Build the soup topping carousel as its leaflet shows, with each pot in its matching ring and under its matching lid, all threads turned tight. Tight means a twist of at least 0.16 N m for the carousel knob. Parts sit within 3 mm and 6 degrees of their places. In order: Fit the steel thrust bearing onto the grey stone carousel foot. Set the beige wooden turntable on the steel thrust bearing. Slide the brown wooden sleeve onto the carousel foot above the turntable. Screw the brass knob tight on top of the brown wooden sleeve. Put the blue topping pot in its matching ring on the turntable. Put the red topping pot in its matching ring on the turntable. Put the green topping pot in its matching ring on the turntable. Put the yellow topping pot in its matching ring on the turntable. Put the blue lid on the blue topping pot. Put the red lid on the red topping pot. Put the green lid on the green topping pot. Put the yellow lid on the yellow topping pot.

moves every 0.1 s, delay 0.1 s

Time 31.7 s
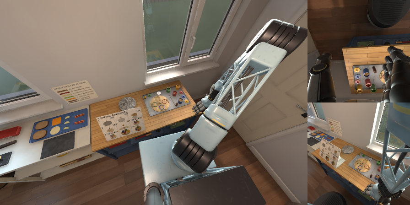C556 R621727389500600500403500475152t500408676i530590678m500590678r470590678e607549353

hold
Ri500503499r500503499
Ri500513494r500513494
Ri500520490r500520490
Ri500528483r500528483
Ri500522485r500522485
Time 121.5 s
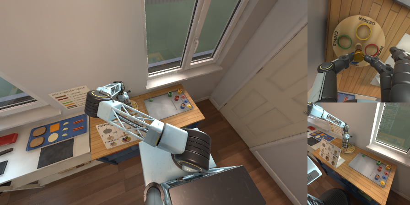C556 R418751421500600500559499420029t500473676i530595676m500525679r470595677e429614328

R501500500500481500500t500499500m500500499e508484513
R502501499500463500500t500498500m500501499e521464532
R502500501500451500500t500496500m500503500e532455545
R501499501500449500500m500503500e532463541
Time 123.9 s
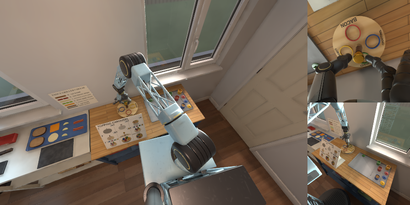C556 R418751421500600500400500497037t500468676i530624658m500529678r470624658e473590375

R500500500500445500500e517505512
R500500500500447500500
R501500500499448500500
R501500500499449500500
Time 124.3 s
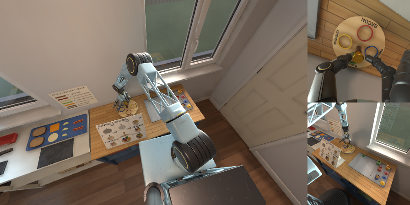C556 R418751421500600500431500428037t500468676i530624658m500529678r470624658e480593380

R501500500500449500500
R500500500500449500500
R500500499500450500500
R500501499499450500500e526518516
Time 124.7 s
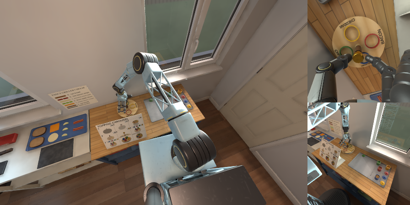C556 R418751421500600500506500400037t500468676i530624658m500529678r470624658e490597387

R500501499499449500500e541531523
R500501500500449500500e549541525
R501500501500464501500e535532517
R500500501500484501500
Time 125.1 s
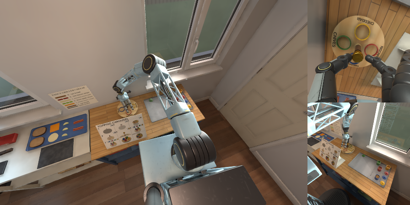C556 R418751420501600500564499423037t500468676i530624658m500529678r470624658e502607393

hold
hold
hold
hold
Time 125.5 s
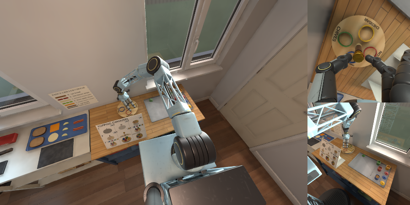C556 R418751421500600500574500433037t500468676i530624658m500529678r470624658e506611395

Rt500502500i500501499m500499500
Rt500505500m500496500
Rt500506500m500495500
Rt500506500m500495500
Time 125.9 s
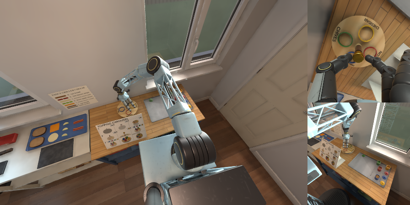C556 R418751421500600500574500432035t500470676i530623659m500528678r470624658e506611395

Rt500500499m500495500
Rt500503499m500498500
Rt500509497i500500499m500490497r500499501
Rt500515495i500496503m500483493r500495504
Rt500518494i500493506m500478491r500491507
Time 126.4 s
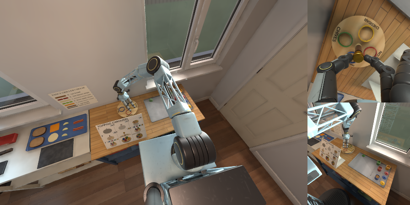C556 R418751421500600500574500432028t500472676i530621661m500523678r470623658e506611395

Ri500493505r500492507
R500500499i500495504r500492506
R500500499500501500500i500495503r500492506
R501500499500503500500i500494504r500492505
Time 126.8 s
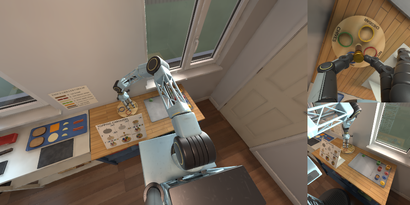C556 R418751421500600500574500432026t500473676i530612667m500523678r470615665e506611395

R501501499500519500500r500492505e484487494
R501501499500538500500i500494503r500494504e464468483
R501500499500549500500i500496502r500494504e451460475
R501499499500552499500i500496502r500496502
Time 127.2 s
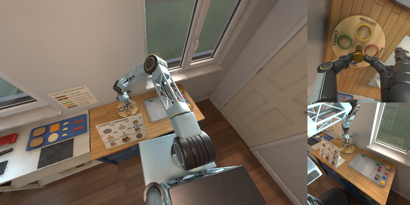C556 R417751420499600500547500412026t500473676i530604672m500523677r470605672e494601389

R501499500500552499500i500495503r500499500
R501499500500552500500
R502499499500552500500r500498501
R502499499500552500500
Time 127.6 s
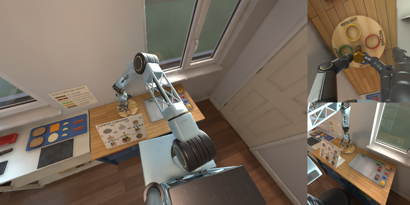C556 R417752421499600500477500403026t500473676i530599675m500523677r470602673e485595384

R502499499500553500500r500496502
R502499498500554499500
R501499498500554499500
R501499498500555500500i500500499r500498501
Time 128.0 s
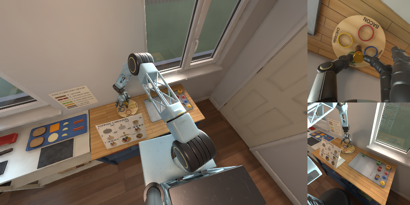C556 R417752421500600500423500436026t500473676i530599675m500523677r470599675e480593380

R501499497500556500500
R501499497500556500500i500499500r500498501
R500499497500556500500i500497501
R500499497500557500500
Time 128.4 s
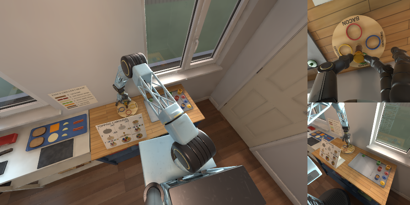C556 R418752421500600500400500508026t500474676i530598675m500523678r470597676e472591374

R500498497500557500500
R499498497500556500500
R499498497500556500500
R499498498500556500500
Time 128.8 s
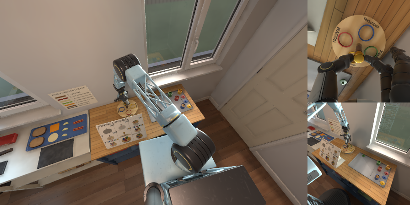C556 R418752421500600500436500576026t500474676i530595676m500524678r470597676e464590367

R498498498500556500500
R498498498500556500500
R498498498500557500500
R498498499500557500500e477506478
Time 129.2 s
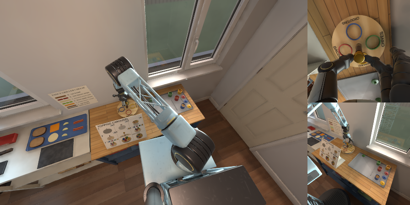C556 R418752421500600500508500600026t500475676i530595676m500524678r470596676e456591361

R498498499500556500500
R498498499500555500500
R498498500501553500500
R499497500501544500500e489504488
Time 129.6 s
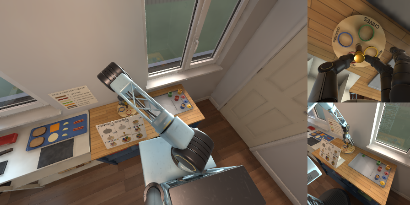C556 R418752420500600500582500557026t500475676i530595676m500525678r470596676e446594351

R499497500500536500500t500514495m500476491r500499500
R499498500500531501500
R499497500500530500500
R499497500501529500500
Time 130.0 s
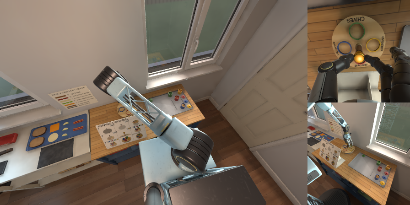C556 R418752420500600500600500510026t500475676i530595676m500525678r470595676e443596347

R500498500500529500500
R500498500500529501500
R500498500500528500500
R500498500501518500500
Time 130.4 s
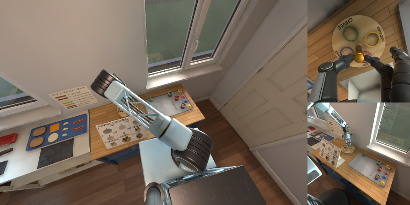C556 R418752421500600500597500474026t500475676i530595676m500524678r470595676e441598345

R500498500501508500500
hold
hold
hold
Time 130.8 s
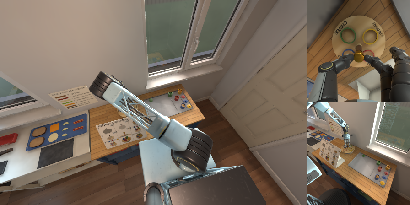C556 R418752421500600500591500458026t500475676i530595676m500524678r470595676e440598343

hold
R500498500500510500500t500515495m500474490r500499500
R500498500500519500500
R500499500500516500500
hold
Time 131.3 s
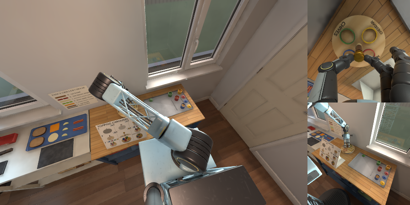C556 R417752420500600500585500448025t500475676i530595676m500524678r470594676e439599342

R501499501500502501500
hold
R501499501500501500500
hold
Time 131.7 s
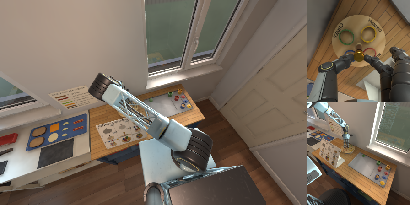C556 R417752420500600500582500443025t500475676i530595676m500524678r470594676e439599342

hold
R501499501500500500500t500508498m500487496
R501499501500499500500t500499500m500499500
Rm500501500
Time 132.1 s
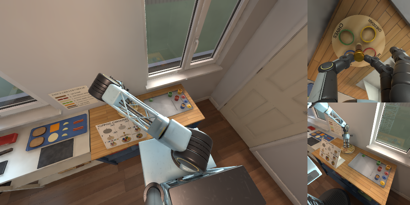C556 R417751420500600500583499444026t500475676i530595676m500524678r470594676e438600342

R502498502501501500500
R507493506t500499500
R515487511500500500500m500500499
R530489514499498501500t500495500i500502499m500504500r500502499
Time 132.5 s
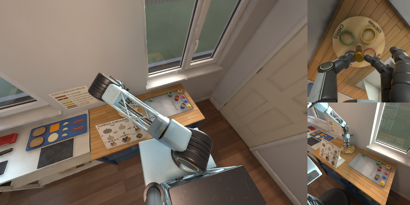C556 R418750421500600500582500443030t500473676i530595676m500526678r470594676e439599342

R544496514500497501500t500491500i500515492m500508500r500515492
R554503512500497500500t500489499i500517491m500511500r500520489e519489522
R557505511500496500500t500488499i500516490m500512500r500517490e521491523
R558506511500495500500t500489500i500515489m500511500r500514490e524492526
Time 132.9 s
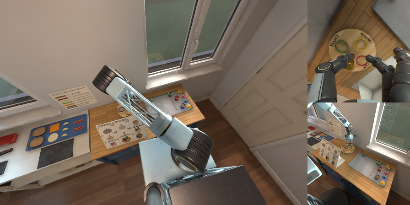C556 R433748427500600500584500446043t500466676i530607670m500532678r470606670e445593349

R558507512500495500500i500513490m500507500r500512491e528493529
R558507512500495499500i500509493
R558506511500495499500i500505496r500505496
R558506509500495500500
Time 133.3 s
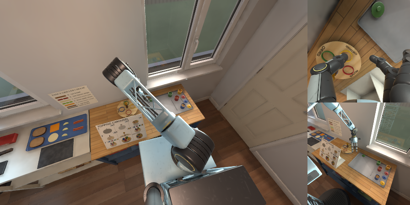C556 R457751432500600500588500452063t500456676i530622659m500542678r470623659e456590360

R559506508500495500500r500501499
R560507506499495500500
R559507504499494500500
R558507503500494500500
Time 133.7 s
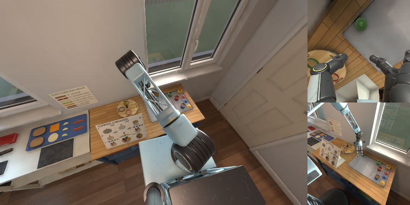C556 R483754436500600500592500460064t500455676i530625657m500543678r470624657e475587375

R559506502500494500500
R559506501500495500500
R559506500500495500500
R559507499500494500500
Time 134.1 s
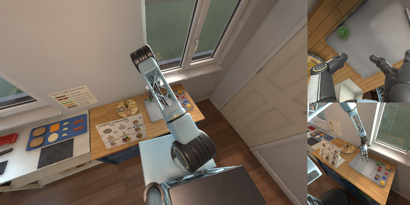C556 R504756437500600500594500467064t500455676i530625657m500543678r470624657e488586382

R559506499500494500500
R559506498500494500500
R559507496500495500500
R559507496500495500500
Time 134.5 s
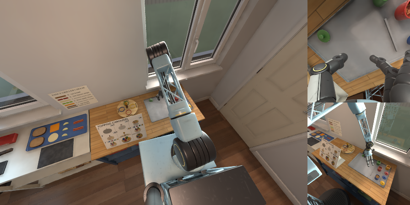C556 R528759437500600500597500475064t500455676i530625657m500543678r470624657e508585390

R559507496500495500500
R559506496500495499500
R559506495500495499500
R559506495500495500500
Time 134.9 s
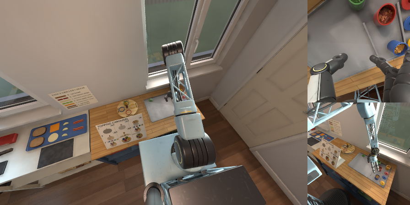C556 R554762435500600500599500483064t500455676i530625657m500543678r470624657e532587395

R559506494500496500500
R557506494500497500500
R552506494500497500500
R542505495500497500500
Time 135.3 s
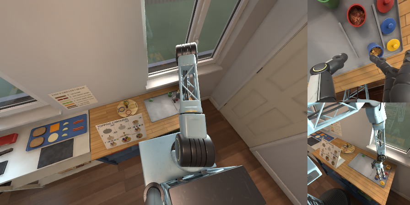C556 R578765433500600500599500489064t500455676i530625657m500543678r470624657e552590396

R532503496
R517501498500499500500
hold
hold
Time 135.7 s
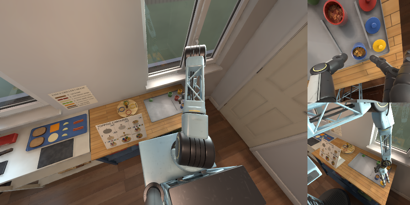C556 R589766432500600500600500492064t500455676i530625657m500543678r470624657e558591396

R501507499501500499500
R502515498
R501521497
R500522499
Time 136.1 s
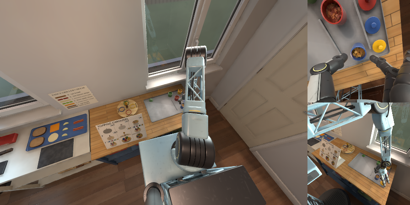C556 R589769432500600500600500492064t500455676i530625657m500543678r470624657e560593396

R499519500
R500514500
R500507500
hold
